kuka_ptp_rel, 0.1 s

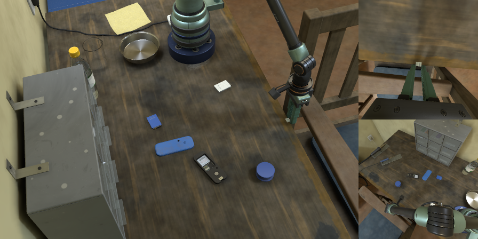R joints -27 48 90 42 -63, 419 213 11, 0 0 -100, -100 0 0, 15. Camera 1117 -263 1067, -60 10 -79, 25 97 -7

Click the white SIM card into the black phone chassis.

PTP_REL {A1 0.00, A2 -0.44, A3 0.11, A4 0.34, A5 0.00}
GRIP(14.7)
